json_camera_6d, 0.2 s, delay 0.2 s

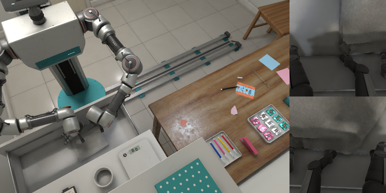R -422 213 1274, -17 26 95, -76 58 -29, 83, tips 0 -11 145, 23 100 132, 0 89 139, -23 99 132. L -304 153 1308, -15 25 96, -92 33 -23, 95, tips 0 13 145, 23 -100 132, 0 -100 131, -23 -100 132. Base. Camera 1857, 1 -49 -87
{"right": {"position": [-0.422, 0.213, 1.274], "rotation": [0.632, 0.769, -0.098, -0.757, 0.584, -0.293], "gripper": 0.083, "thumb": [0.000, -0.011, 0.145], "index": [0.023, 0.100, 0.132], "middle": [0.000, 0.089, 0.139], "ring": [-0.023, 0.099, 0.132]}, "left": {"position": [-0.304, 0.153, 1.308], "rotation": [0.371, 0.911, -0.179, -0.917, 0.328, -0.227], "gripper": 0.095, "thumb": [0.000, 0.013, 0.145], "index": [0.023, -0.100, 0.132], "middle": [0.000, -0.100, 0.131], "ring": [-0.023, -0.100, 0.132]}, "base": [0.000, 0.000, 0.000]}

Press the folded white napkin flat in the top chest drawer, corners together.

{"right": {"position": [-0.423, 0.223, 1.290], "rotation": [0.632, 0.769, -0.098, -0.757, 0.585, -0.292], "gripper": 0.083, "thumb": [0.000, -0.011, 0.145], "index": [0.023, 0.102, 0.129], "middle": [0.000, 0.089, 0.139], "ring": [-0.023, 0.099, 0.132]}, "left": {"position": [-0.315, 0.160, 1.312], "rotation": [0.371, 0.911, -0.179, -0.917, 0.329, -0.227], "gripper": 0.096, "thumb": [0.000, 0.013, 0.145], "index": [0.023, -0.100, 0.132], "middle": [0.000, -0.100, 0.131], "ring": [-0.023, -0.099, 0.132]}, "base": [0.000, 0.000, 0.000]}
